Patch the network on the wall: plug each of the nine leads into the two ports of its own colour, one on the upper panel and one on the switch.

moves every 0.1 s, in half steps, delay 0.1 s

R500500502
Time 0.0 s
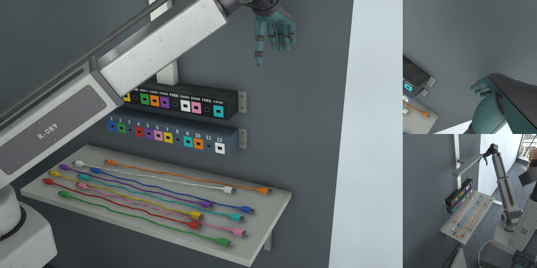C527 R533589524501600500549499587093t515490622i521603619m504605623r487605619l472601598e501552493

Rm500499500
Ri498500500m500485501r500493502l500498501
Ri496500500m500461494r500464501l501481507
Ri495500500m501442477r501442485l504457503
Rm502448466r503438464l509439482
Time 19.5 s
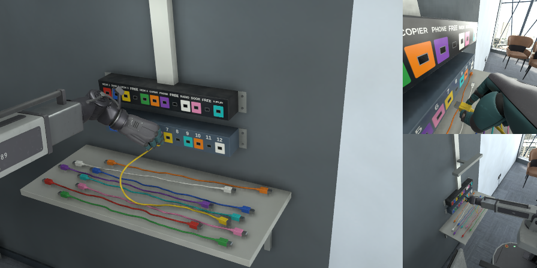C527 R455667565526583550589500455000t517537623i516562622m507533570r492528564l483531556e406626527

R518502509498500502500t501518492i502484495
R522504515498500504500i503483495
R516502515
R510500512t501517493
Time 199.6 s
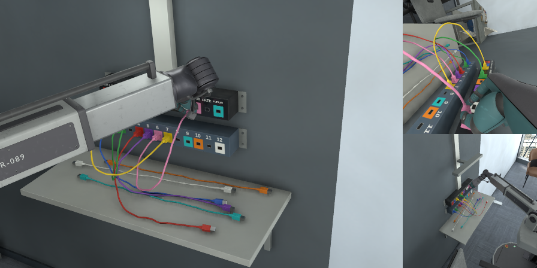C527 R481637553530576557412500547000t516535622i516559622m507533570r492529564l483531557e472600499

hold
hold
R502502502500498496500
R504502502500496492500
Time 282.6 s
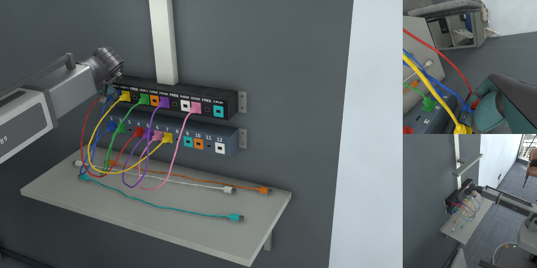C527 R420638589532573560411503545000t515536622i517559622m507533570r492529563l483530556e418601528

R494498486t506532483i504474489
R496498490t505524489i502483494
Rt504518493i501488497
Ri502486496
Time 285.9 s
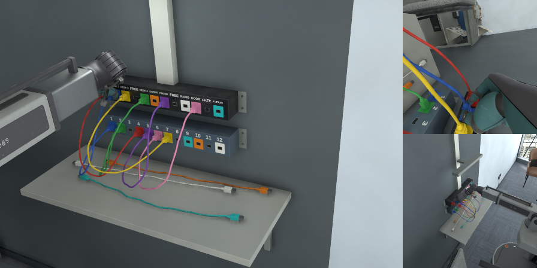C527 R420637589530572563412495548000t516538622i516562622m507533570r492529563l483530556e419603526

Rt504532481i506466485
Rt505535479i507463483
R506502508500496498500
R508502510500492498500i506464483
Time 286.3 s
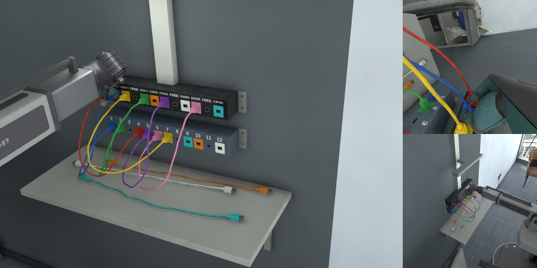C527 R421637589530572563412495548000t516539622i516562622m507533570r492529563l483530556e419603526

R508502510500494498500
hold
R504502506
hold
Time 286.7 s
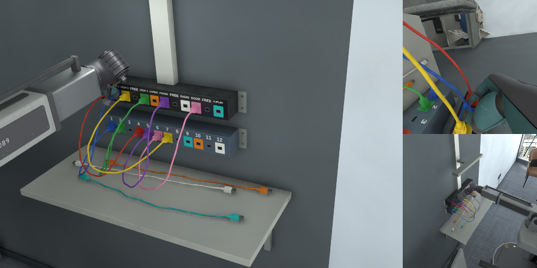C527 R421637590528572564410496544000t516539622i517562622m507533570r492529563l483530556e421603527

R504502506500500500500
R508502508498494498500
R510504510498488496500
R512504514498486494500
R513504518498488494500
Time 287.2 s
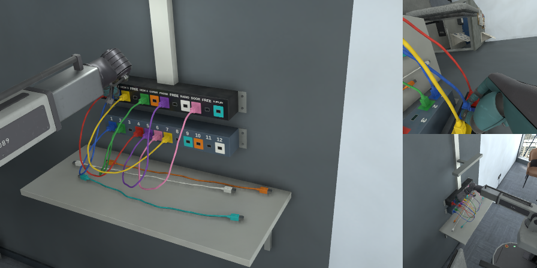C527 R421638590526572564408498539000t517539622i517562622m507533570r492529563l483530556e422602528

R515504521498490496500
R517506521498492496500
hold
hold
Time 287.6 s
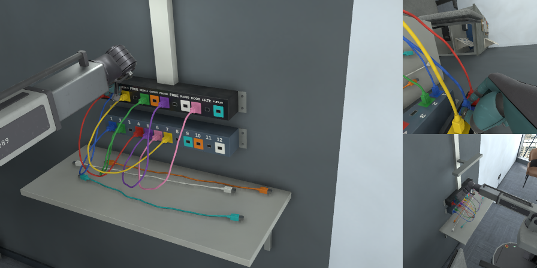C527 R422637592524572565405502532000t519542620i517564623m507533570r492529563l483530556e425601532

R512506512502500500500t501531481i506461482
hold
hold
R506504506502510504500
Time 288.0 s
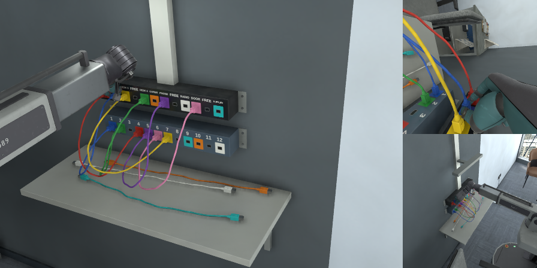C527 R422637592523572565405502532000t520542620i517564623m507533570r492529563l483530556e425601532

R500504500504520508500t500524487i504469488l500500501
R498502498504522508500t500509497i501489498l500500501
R498502500504518506500t501500500i500501500r501500500l501500500
R498500500502512504500r501500500l501500500
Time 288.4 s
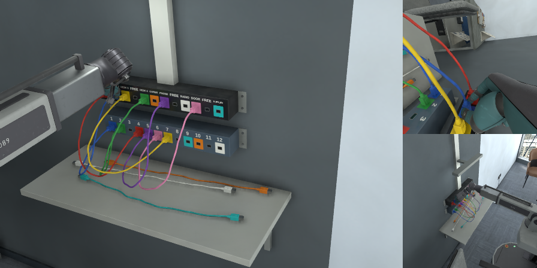C527 R422638591528572564409497542000t518540621i517565623m507533570r492529563l482530556e422602529

R498498498t502500499i500501500r499500500
R494488486i500501500r499500500
R491474470t502499499i500503500
R500460444500506502500t502499499i500504500
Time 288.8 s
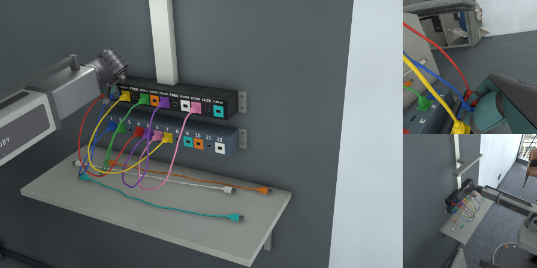C527 R421636589529572563411496546000t519538621i517567623m507533570r492528564l483530556e420602527

R516456426500514502500t500497500i500502500m500500503r500500503l500500502
R543464417498522502500t497491501i499503500m500501508l500501508
R565478418496528504500t496491501i498501500m500500509r499501509l500500507
R579490425496532504500i499500500m499502510r499501507l500501510
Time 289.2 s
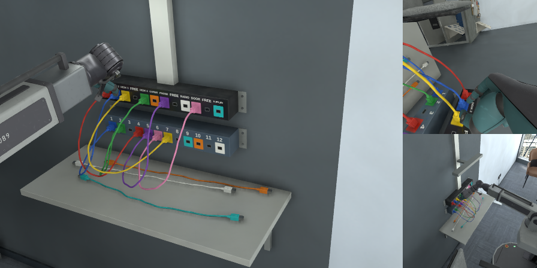C527 R426628574535573559417495556003t518533621i516570623m507533574r493529567l482530560e419595513

R584494431498532504500t498496501i499498500l500501507
R590498433496532504500i500497500m499503505r500501503
R594500439496530504500m500501503r500501503l500502504
R598504443496530504500m500501503r500501503l500501502
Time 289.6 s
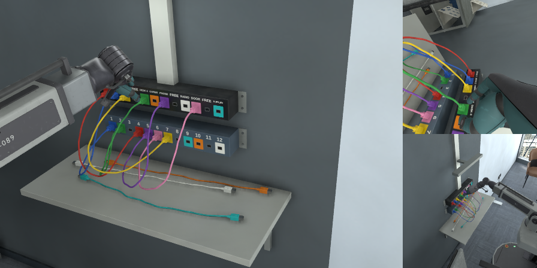C527 R443627559545575548432494573009t516527622i515568623m506535583r492530575l482531567e425593499

R598506447496530504500m500501503l500501502
R602510447496530504500m500501503r499501502l500501502
R602512449498528504500
R600516451498528504500
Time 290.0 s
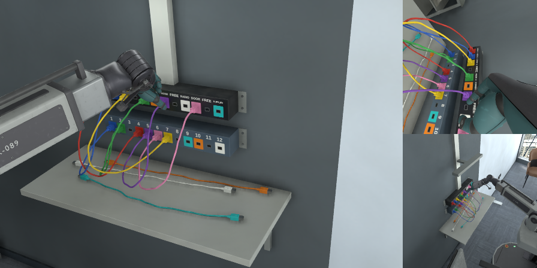C527 R464628546551578537448493585009t516527622i515567623m506536586r491531578l481532570e436593490

R596522451496528504500
R592536451496528504500l501500500
R586552453496528504500
R575568456496528502500
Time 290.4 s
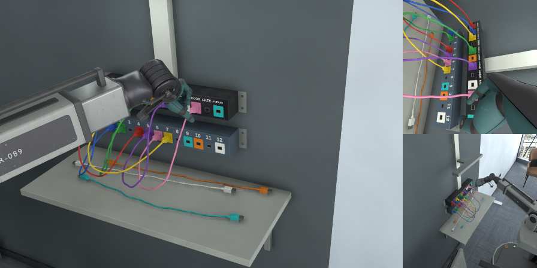C527 R483634535554580525466493594009t516527622i515567623m506536587r491532579l481533571e447596484

R563580460496528502500
R553592464496526502500
R545598467496526502500
R539600471496526502500
